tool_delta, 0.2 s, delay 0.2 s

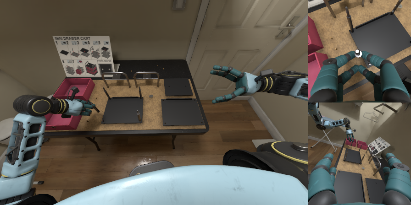R 248 294 295, -98 16 14, 7 -36 93, 112, tips 19 -66 131, 19 66 131, -19 66 131, -19 -66 131. L -339 463 292, 22 85 49, 90 1 -43, 7, tips 19 9 130, 19 -14 130, -19 -8 129, -19 2 129. Base. Camera 601, 0 82 58, 100 0 0

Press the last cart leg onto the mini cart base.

R500500500500500500500 L468537498490499514493t500480489i500530482m500527482r500475482 B500500500
